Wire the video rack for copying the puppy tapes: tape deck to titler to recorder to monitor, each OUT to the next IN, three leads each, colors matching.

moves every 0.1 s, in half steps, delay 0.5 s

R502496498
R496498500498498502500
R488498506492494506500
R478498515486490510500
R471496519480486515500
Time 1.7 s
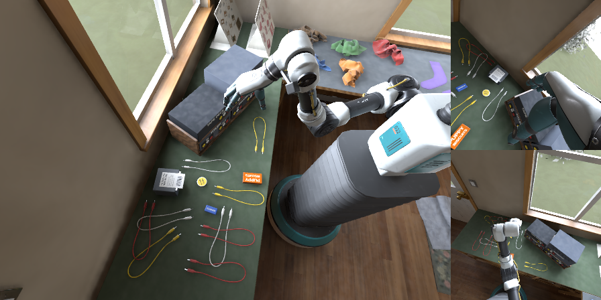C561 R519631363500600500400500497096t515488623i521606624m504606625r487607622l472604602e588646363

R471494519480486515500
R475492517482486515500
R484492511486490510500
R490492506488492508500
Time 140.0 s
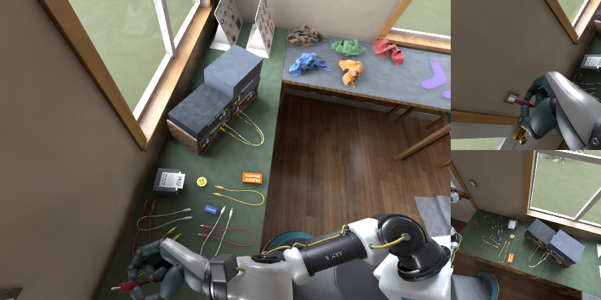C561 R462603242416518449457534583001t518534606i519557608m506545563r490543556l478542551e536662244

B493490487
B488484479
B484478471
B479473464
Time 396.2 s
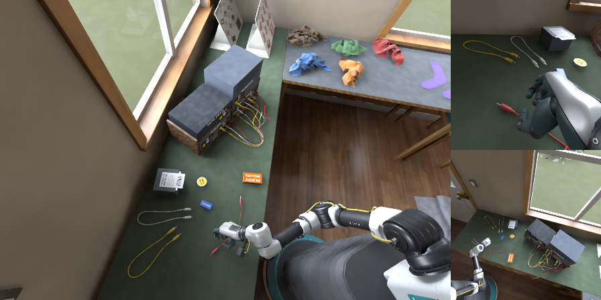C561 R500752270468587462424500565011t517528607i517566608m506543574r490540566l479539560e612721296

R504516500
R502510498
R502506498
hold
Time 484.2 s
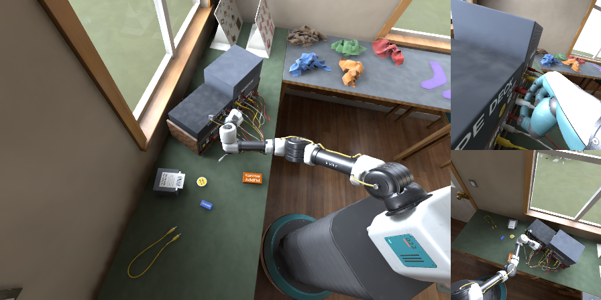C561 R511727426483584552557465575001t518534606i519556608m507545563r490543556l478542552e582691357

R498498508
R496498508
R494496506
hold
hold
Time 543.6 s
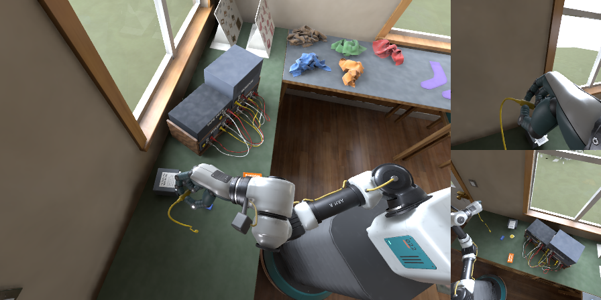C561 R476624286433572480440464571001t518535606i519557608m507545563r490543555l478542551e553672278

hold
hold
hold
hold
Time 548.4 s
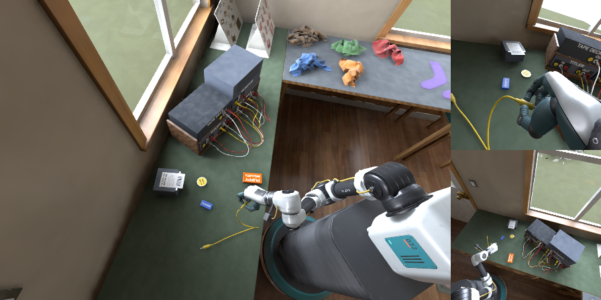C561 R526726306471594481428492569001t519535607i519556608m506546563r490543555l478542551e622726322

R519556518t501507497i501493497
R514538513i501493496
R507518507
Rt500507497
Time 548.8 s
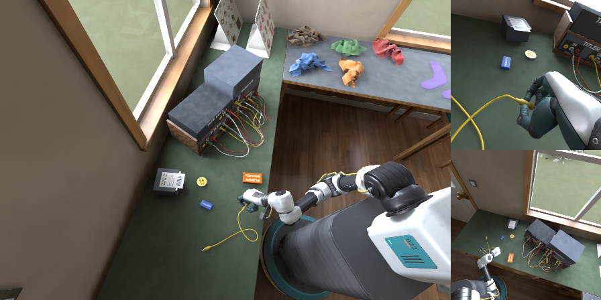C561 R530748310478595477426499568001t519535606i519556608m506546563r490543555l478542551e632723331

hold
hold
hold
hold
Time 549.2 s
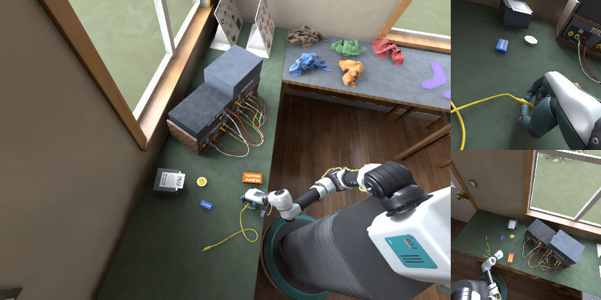C561 R534761314479595477425500566001t519535606i518556609m506546563r490543555l478542551e638721336

R499498496
R496498497
R496498497
hold
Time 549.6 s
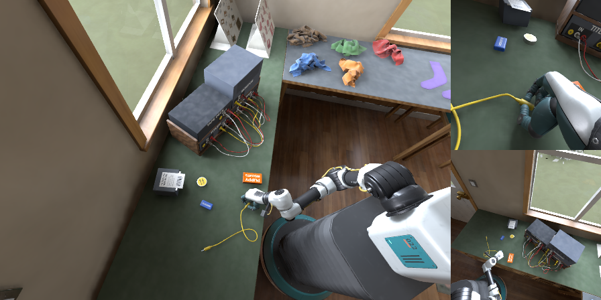C561 R534762315479595477425500566001t519535606i518556609m506546563r490543555l478542551e639720337

hold
R500498498
Rt500505498i501494497
Rt500502499i500498499
Rt500499500i500501500
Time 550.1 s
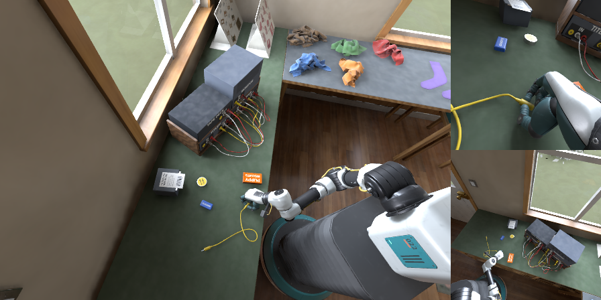C561 R533762314479595477425500566001t519535606i518556609m506546563r490543555l478542551e638720337

Rt500497500i500503500
Rt500495501i499505499
Rt499493501i499509499m500499505r500498504l501499504
Rt499496500i499506499m500499506l500499503
Rm500500506r500498507l501498505
Rm500500506r500500504l500499503
Rm500499505r500500502l500500503
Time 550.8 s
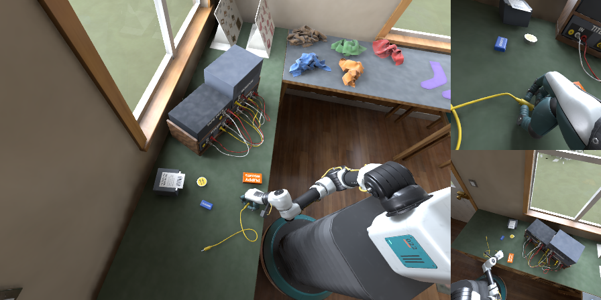C561 R534762314479595477425500566004t519533606i518559609m506546563r490543555l478542551e638720337

Rm500499504r500500502l500500503
R500494498r500500502l501500502
R500490498r500500502
R500478498r500500502l501500501
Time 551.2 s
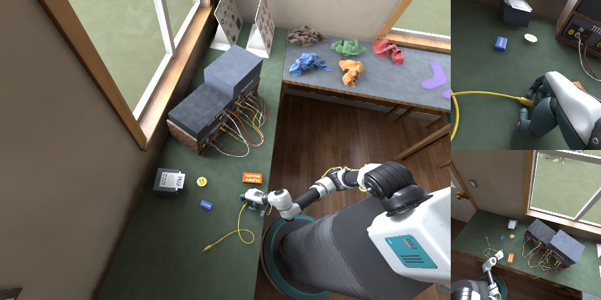C561 R534762314479595477425500566012t518528607i517566608m506545568r490541560l478540554e638720337

R498462498
R489430496500502502500
R471406491499508504500r500499501
R439414480497520507500
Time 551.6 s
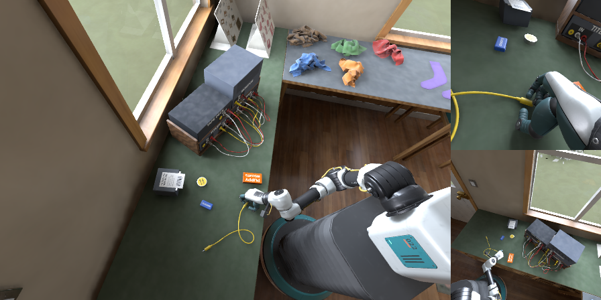C561 R534762314479595477425500566012t518528607i517566608m507544574r490541564l478540558e638720337

R411440467494528509500
R395462452492532511500
R392468437492532511500
R397472430494532511500
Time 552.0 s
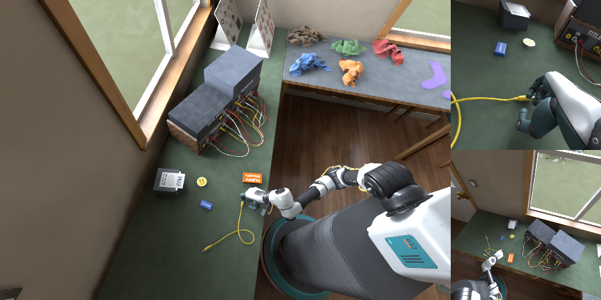C561 R533755314479595477425500567012t518528607i517566608m507544574r490541565l479540559e636720339

R402478427494532511500
R405502429494534511500
R407526432494534511500
R422542441494530509500
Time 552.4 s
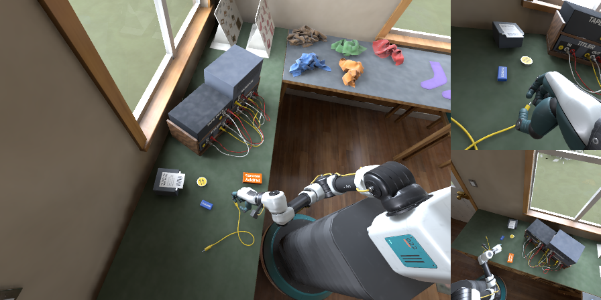C561 R518742309470593477437498577012t518528607i517566608m507544574r490540566l479540559e621725326

R438542450495524507500
R460534462495516505500
R475524473497510504500
R489512484
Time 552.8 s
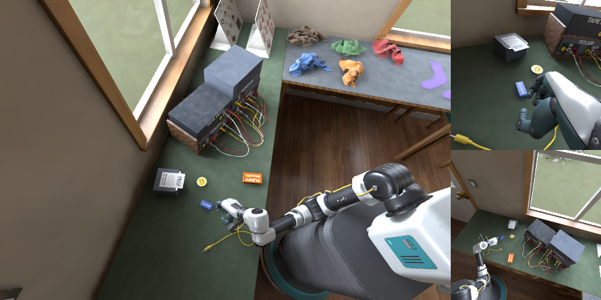C561 R498739296459589481455498589012t518528607i517566608m507544574r490540566l479540559e603724301

hold
hold
hold
hold
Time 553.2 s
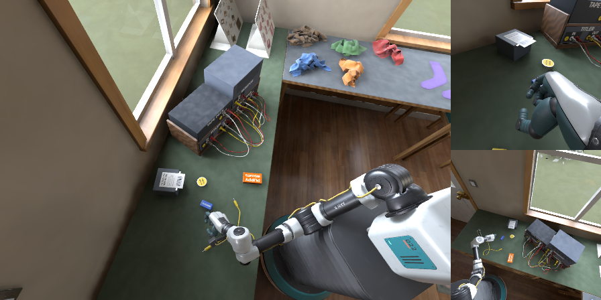C561 R484747286452587485471500596012t518528607i517566608m507544574r490540566l479540559e592719289

hold
R504496503
R506496503
hold
hold
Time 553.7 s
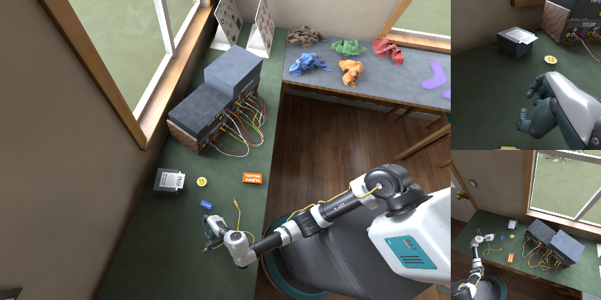C561 R483749284452586486473500596012t518528607i517566608m507544574r490540566l479540559e590717287

hold
B499500501
B493497509
B482491523
B471484539
B462479549
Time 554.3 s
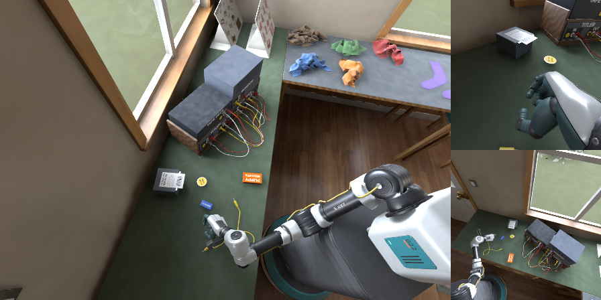C561 R483749285451586486473500596012t518528607i517566608m507544574r490540566l479540559e591718287

B460477552
B463479548
B472484538
B484491523
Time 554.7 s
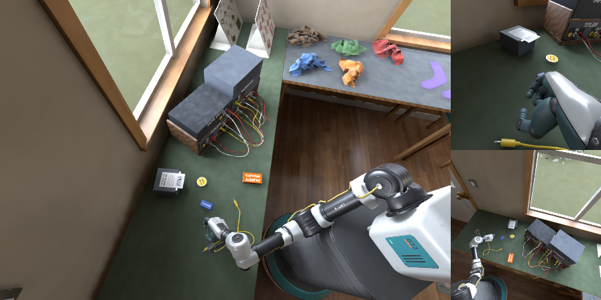C561 R485749281452587484469500595012t518528607i517566608m507544574r490540566l479540559e592718288

hold
hold
hold
hold
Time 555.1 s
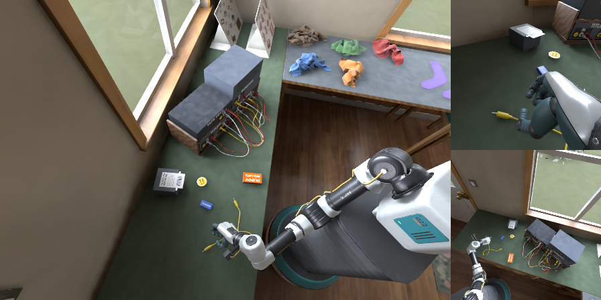C561 R496748274455586477456500590012t518528607i517566608m507544574r490540566l479540559e600718295

hold
hold
hold
hold
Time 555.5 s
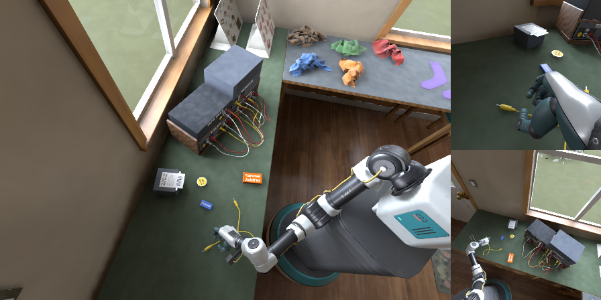C561 R497749271456586476453500588012t518528607i517566608m507544574r490540566l479540559e601717296

hold
R502480496
R502464496
R501458492
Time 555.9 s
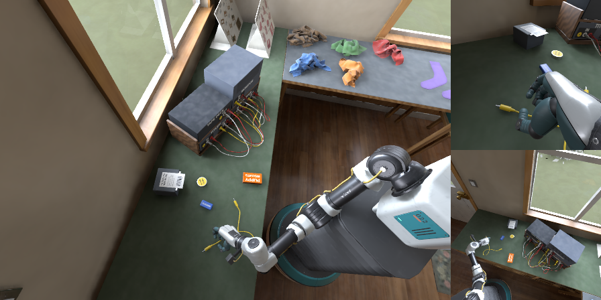C561 R497749272455586476453500588012t518528607i517566608m507544574r490540566l479540559e601718296

R502470490
R503500493
R503526497
R504538500
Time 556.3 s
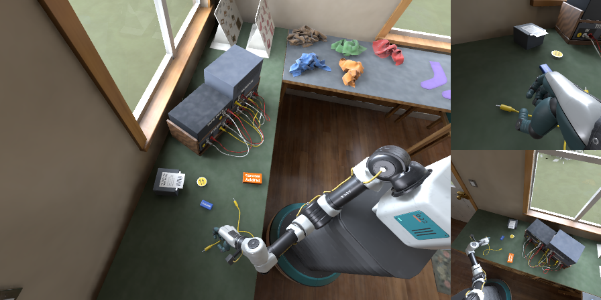C561 R497747271456586476453500588012t518528607i517566608m507544574r490540566l479540559e601718296

R502528501
R503512499
hold
hold
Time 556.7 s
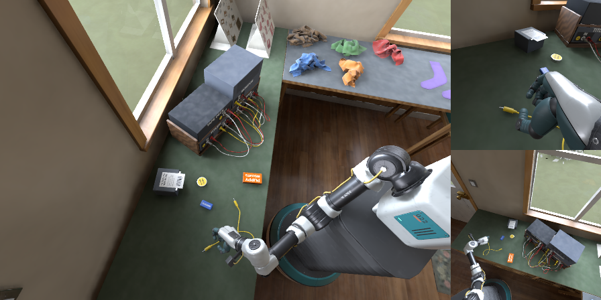C561 R497744270455586476453500588012t518528607i517566608m507544574r490540566l479540559e601717294

hold
R502474501
R500452500
R500432506500492500500
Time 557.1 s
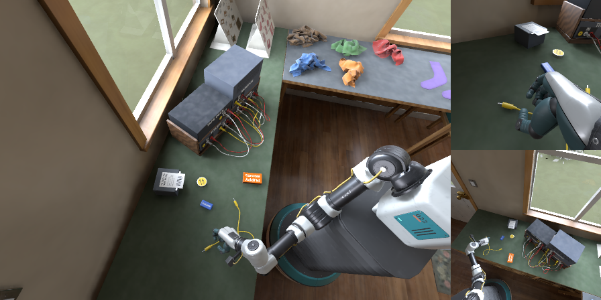C561 R497750270455586476453500588012t518528607i517566608m507544574r490540566l479540559e601717295

R502438512501484498500
R501462520501476498500
R499496519503472499500
R500532515502478501500
R501552507
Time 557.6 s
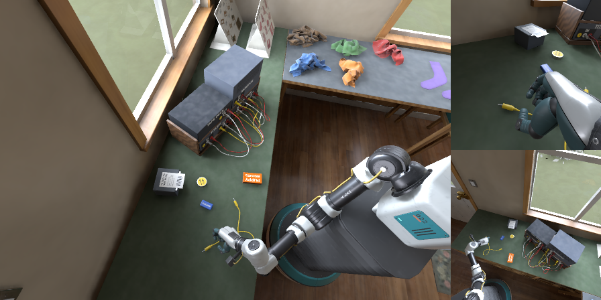C561 R497746270455586476453500588012t518528607i517566608m507544574r490540566l479540559e601717295

R504552502
R503538499
R503518499
hold
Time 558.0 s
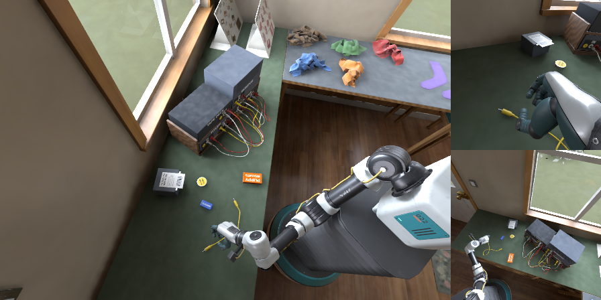C561 R496739273460587471442500581012t518528607i517566608m507544574r490540566l479540559e601718300

R503496499500498500500
hold
hold
hold
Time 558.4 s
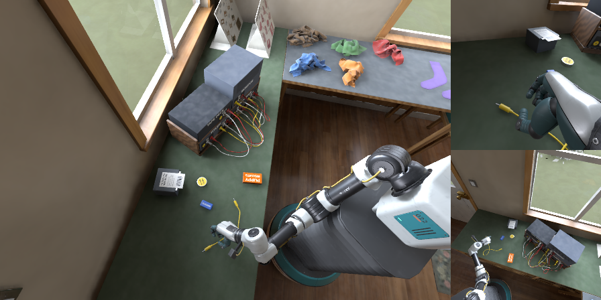C561 R496748273461587469438500578012t518528607i517566608m507544574r490540566l479540559e603720303

R482508486
R464518472
R458526465
R467528471499502502500
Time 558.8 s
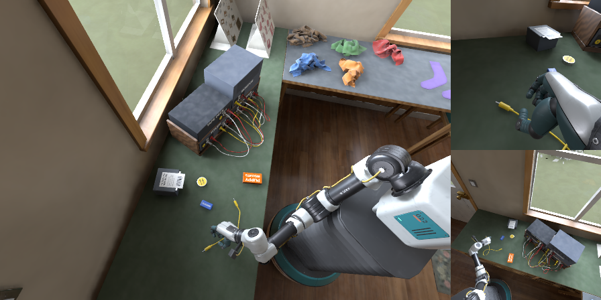C561 R496750273461587469437500578012t518528607i517566608m507544574r490540566l479540559e603720303

R478532480
R488534488
R496532494
R501530498498500499500
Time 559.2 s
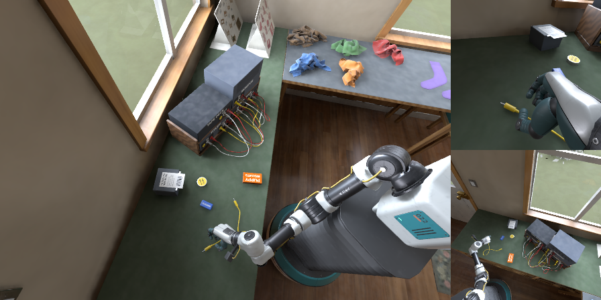C561 R492752270462587469437500578012t518528607i517566608m507544574r490540566l479540559e600718301

R503522499
R502516501
R502508501
R502506501
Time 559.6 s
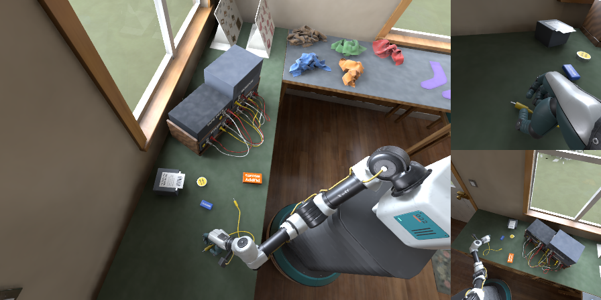C561 R487759267461587469438500578012t518528607i517566608m507544574r490540566l479540559e595715297

hold
hold
Rt499500500
hold
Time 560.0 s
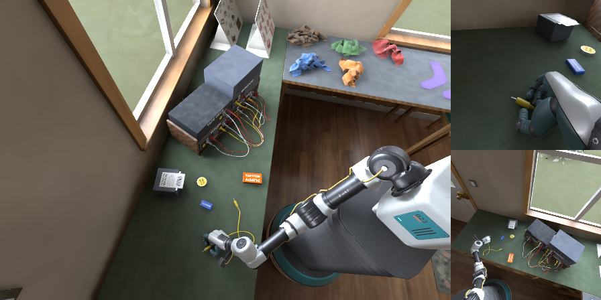C561 R487764266461587469438501578012t518528607i517566608m507544574r490540566l479540559e594714296

Rt499501500
Rt500505500i501496500
hold
Ri501495500
Ri500496500
Rt499502500i500496500
Rt499498500i500496500
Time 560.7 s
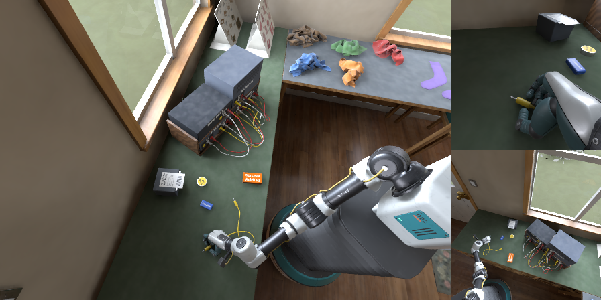C561 R487764266461586469438500578011t518528606i517565607m507544574r490540566l479540559e594714296

Rt499497500i500496500
Rt500501500i500499500
Rt500506498i500497498m500500498r500501498l500500499
Rt501510496i501495496m500500497r500500497l500500497
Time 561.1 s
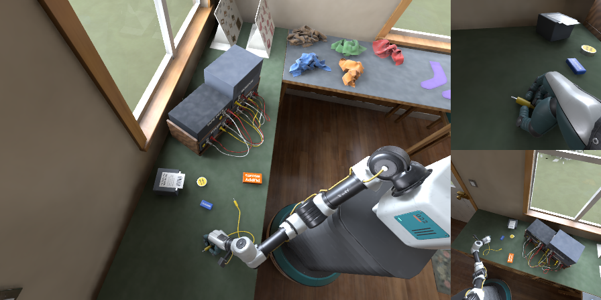C561 R487764266461586468438501578004t518533606i518560607m507544574r490540566l479540559e594714296

Rt501510496i502492496m500500497r500500497
Rm500500497r500500497
Rt500508497m500500497r500500497l501501498
Rm500500497r500500497l501501498
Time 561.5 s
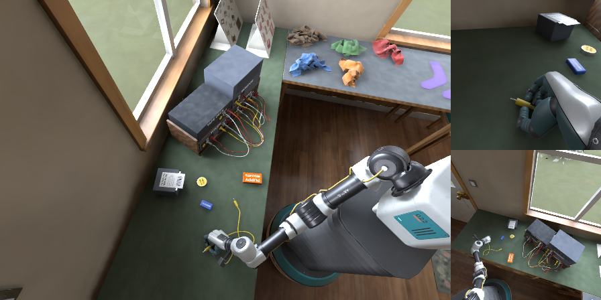C561 R487764267461586469438500578003t518532606i519557607m507544574r490540566l479540559e594714296

Rm500500497r500500497l501501498
R504496502502500501500m500500497r500501497l500500498
R508476506504502506500
R514448512506502511500m500500497r500501497l500500498
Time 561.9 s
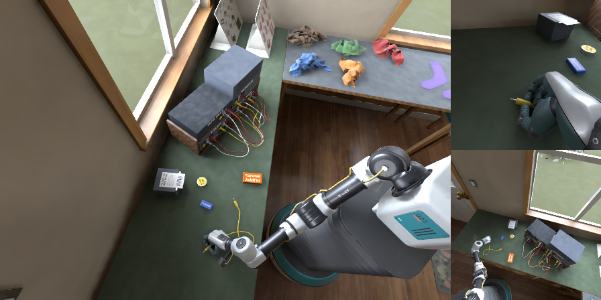C561 R487765267461587469438500578000t518535605i520557607m507544570r490540562l478540556e594714296

R519412521505502519500t501507497i500493497l500501498
R527392529503500523500t501504498i500496498m500501498r500501498
R530382532501496524500t501505498i500495498r500501499l500501499
R531380535498494525500t501506497i501494497m500501499r500502499
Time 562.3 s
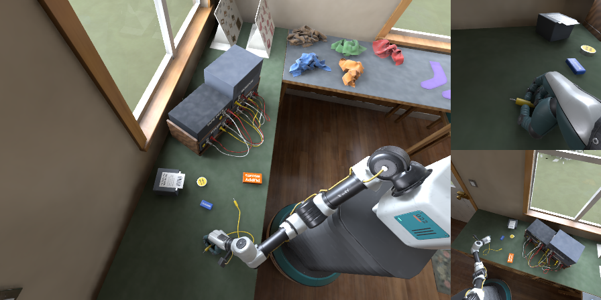C561 R487764267461587469438500578000t518535606i520557607m507544566r490541559l479541553e594714296

R530380536498492525500t501507497i501493496
R532382537500492526500t501508496i501492495
R533382540500494526500
R535382541502498527500t501509495i502491495
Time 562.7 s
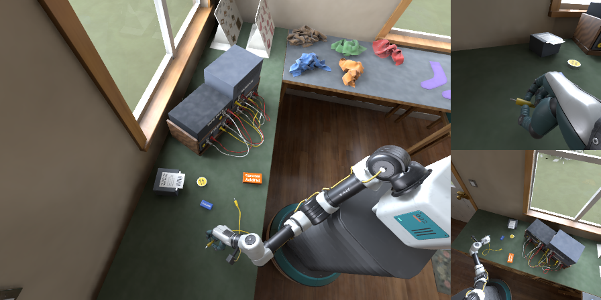C561 R491748271450582472439490579001t517535606i519557608m507545563r490542556l478542551e601718300

R535384541502502527500t501509496
R536386539504506528500
R535386541504510528500
R536386539505512526500
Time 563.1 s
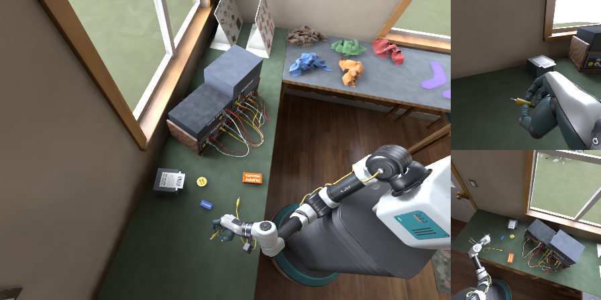C561 R496726278439573469438481576001t518535606i519557607m507545563r490543556l478542551e608723308

R536384539505512524500t501508496i501492496
R536384539506512522500t501509496i501491496
R534384538506512522500t501508496i501492496
R531384535509510521500t501507497i501493496
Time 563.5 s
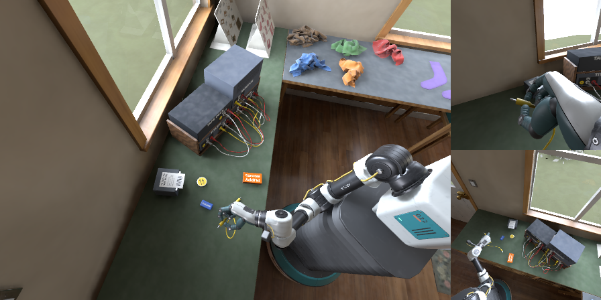C561 R502704286427561471443469576001t518535606i519557608m507545563r490543556l478542551e611725313

R528380531509508521500t501504499i500496498
R525378528511508522500
R523378523508508527500t501504498m500500501
R520380519509508530500r499500501
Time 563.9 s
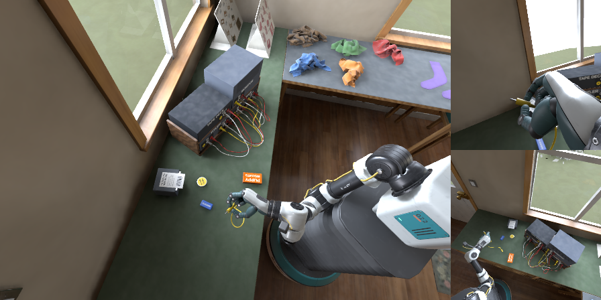C561 R508682294416550479455458579001t518535606i519556608m507545563r490543556l478542551e610724314

R516382513509508536500
R510384508510508539500
R503390503511508541500
R496396500514508540500
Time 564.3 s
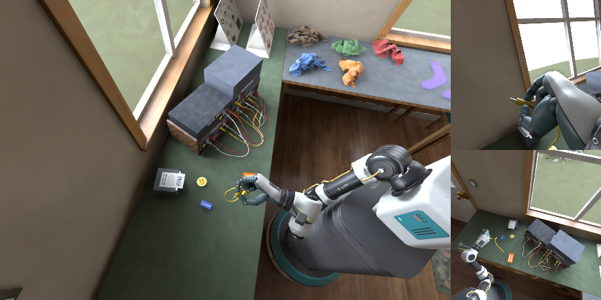C561 R513659301409539486466448578001t518534607i519556608m507545563r490543556l478542551e603721311

R483406499516510539500t500506497i501495497
R464414503520512536500t500507497i501494497
R433432505524516531500t500508496i501493496r500500499
R407450509524516525500t501509496i502492496m500500499
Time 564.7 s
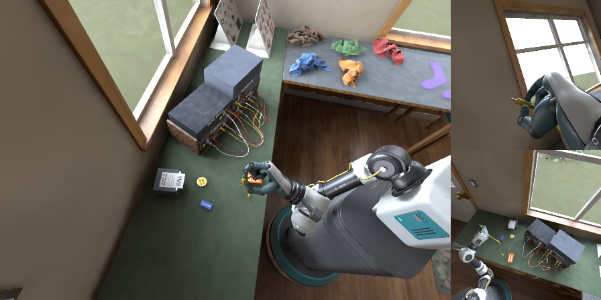C561 R515636304402517493484438576001t518534606i519556608m507545563r490543557l478542551e593717309

R390480515523516518500i502491495
R391508524517516511500t501510496
R414536545511520511500t501510495
R445554564503526514500t501508496i501492496
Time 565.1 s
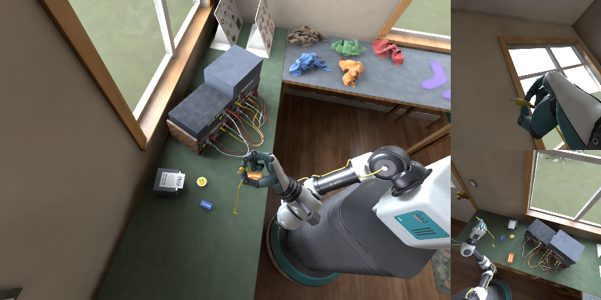C561 R509618304400493501505428569001t517535606i519556608m507545563r489543557l478542551e583711315

R484562580499532519500t500505498i500495497
R512564585496534524500t500504498i500496497
R536564586497532529500t501505498i501495497
R544560581497526527500t501506497i501494497
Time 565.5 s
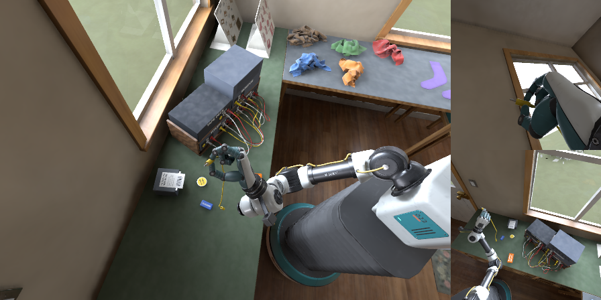C561 R488616308402482511521421557001t517535606i519556608m507545563r490543556l478542551e572701327

R533538555499516519500t501507496i501493496
R518514525499508508500t501508496i501492496
Rt501509496i502491495
Rt501506498i501494497
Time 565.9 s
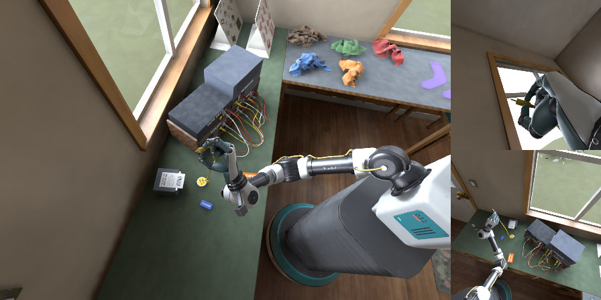C561 R486628324410469530543425551001t517535606i518557608m507545562r490543556l478542551e573699338

Rt501504498i501496498
hold
R506498502m500500501
R519518527498506504500
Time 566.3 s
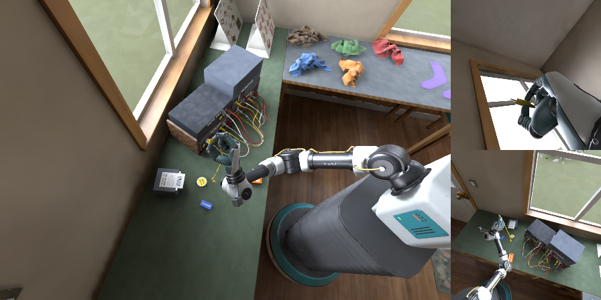C561 R491634334417460538555431546001t517535606i519556608m507545562r490543556l478542551e576699347

R536542560498512510500
R547562585498516510500
R551564591498516506500t500506498i501495497
R551568591496516498500t500507497i501494496
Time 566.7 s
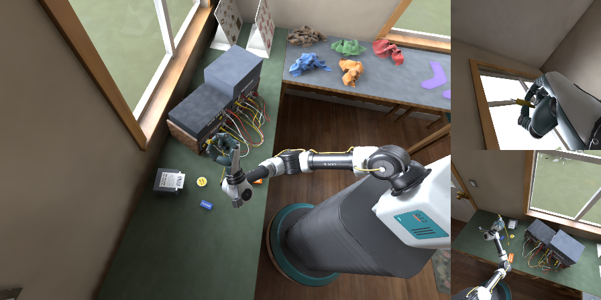C561 R491635334417460539555431547001t518535606i519556608m507545562r490543556l478542551e576699347

R551568591499516493500i501493496
R549568590502518490500t501508496i501492496m500500499
R548570589506518490500t501509495i501491495
R546574588511518489500t501510495i502491495
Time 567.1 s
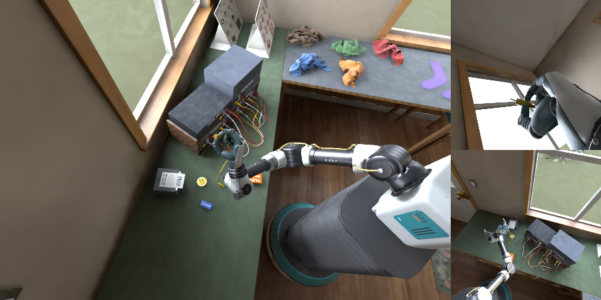C561 R497643345422457545561434543001t518535606i519556608m507545563r490543556l478542551e580699355

R544578587518518488500
R543582585522514483500
R540584581524508479500
R539588579514504476500
